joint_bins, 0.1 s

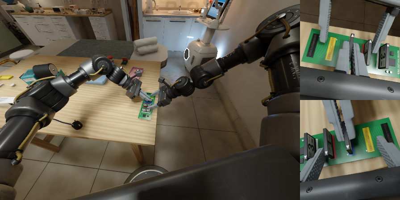R joints -65 145 34 124 3 -10 -85, 495 -107 882, 29 68 -67, 92 -39 0, 92. L joints 79 10 -73 79 -68 20 -132, 506 -83 901, -28 -68 -68, -92 39 0, 5. Torso joints 641. Base. Camera 125 -17 1333, 64 -14 -76, -21 -98 0

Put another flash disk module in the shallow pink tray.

128 128 128 127 128 129 128 212 132 129 130 127 127 127 133 0 128 128 128 128
